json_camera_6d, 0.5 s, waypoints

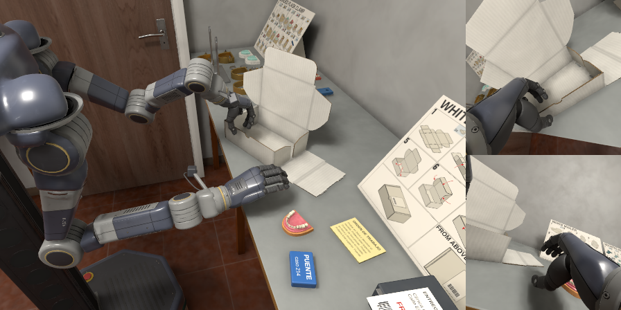R 99 74 783, 70 15 70, 60 -65 -47, 57, tips 15 11 124, 21 83 125, 4 83 125, -12 84 122, -28 86 110. L 24 -86 927, 6 76 65, -77 45 -46, 35, tips 15 -22 124, 24 -72 125, 6 -72 125, -10 -40 66, -22 -39 60. Base. Camera 598, -3 -78 -62
{"right": {"position": [0.099, 0.074, 0.783], "rotation": [-0.383, -0.745, 0.546, 0.600, -0.650, -0.466], "gripper": 0.057, "thumb": [0.015, 0.011, 0.124], "index": [0.021, 0.083, 0.125], "middle": [0.004, 0.083, 0.125], "ring": [-0.012, 0.084, 0.122], "little": [-0.028, 0.086, 0.110]}, "left": {"position": [0.024, -0.086, 0.927], "rotation": [0.638, 0.467, -0.613, -0.768, 0.450, -0.456], "gripper": 0.035, "thumb": [0.015, -0.022, 0.124], "index": [0.024, -0.072, 0.125], "middle": [0.006, -0.072, 0.125], "ring": [-0.010, -0.040, 0.066], "little": [-0.022, -0.039, 0.060]}, "base": [0.000, 0.000, 0.000]}

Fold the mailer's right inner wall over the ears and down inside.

{"right": {"position": [0.100, 0.073, 0.782], "rotation": [-0.384, -0.745, 0.546, 0.600, -0.650, -0.466], "gripper": 0.057, "thumb": [0.015, 0.011, 0.124], "index": [0.021, 0.083, 0.125], "middle": [0.004, 0.083, 0.125], "ring": [-0.012, 0.083, 0.122], "little": [-0.028, 0.085, 0.110]}, "left": {"position": [0.027, -0.059, 0.949], "rotation": [0.637, 0.467, -0.613, -0.768, 0.450, -0.456], "gripper": 0.036, "thumb": [0.015, -0.022, 0.124], "index": [0.024, -0.073, 0.125], "middle": [0.006, -0.072, 0.125], "ring": [-0.010, -0.040, 0.066], "little": [-0.021, -0.039, 0.059]}, "base": [0.000, 0.000, 0.000]}
